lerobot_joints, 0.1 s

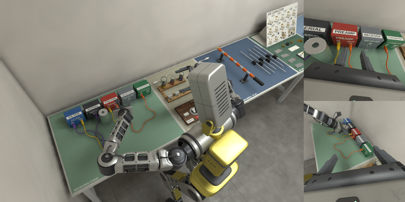R joints 54 42 -12 140 -102 89 2, 375 -110 303, 59 66 -47, 81 -47 35, 110. L joints 98 60 -108 114 -139 39 62, 557 204 116, 77 -26 -58, -32 -95 0, 37. Torso joints 330. Base. Camera -154 532 1156, 47 -39 -79, -63 -78 1
{"right_j1.pos": 54.2, "right_j2.pos": 41.9, "right_j3.pos": -11.9, "right_j4.pos": 140.4, "right_j5.pos": -101.7, "right_j6.pos": 89.0, "right_j7.pos": 1.8, "right_grip.pos": 100, "left_j1.pos": 97.6, "left_j2.pos": 60.4, "left_j3.pos": -108.3, "left_j4.pos": 114.3, "left_j5.pos": -138.8, "left_j6.pos": 39.1, "left_j7.pos": 62.1, "left_grip.pos": 34, "t1.pos": 330.1, "forward.pos": 0.0, "left.pos": 0.0, "turn_left.pos": 0.0}

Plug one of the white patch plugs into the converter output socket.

{"right_j1.pos": 54.4, "right_j2.pos": 41.9, "right_j3.pos": -12.0, "right_j4.pos": 140.4, "right_j5.pos": -101.8, "right_j6.pos": 89.1, "right_j7.pos": 1.9, "right_grip.pos": 100, "left_j1.pos": 106.7, "left_j2.pos": 66.9, "left_j3.pos": -112.6, "left_j4.pos": 119.0, "left_j5.pos": -124.2, "left_j6.pos": 34.3, "left_j7.pos": 46.0, "left_grip.pos": 34, "t1.pos": 329.9, "forward.pos": 0.1, "left.pos": 0.0, "turn_left.pos": 0.0}
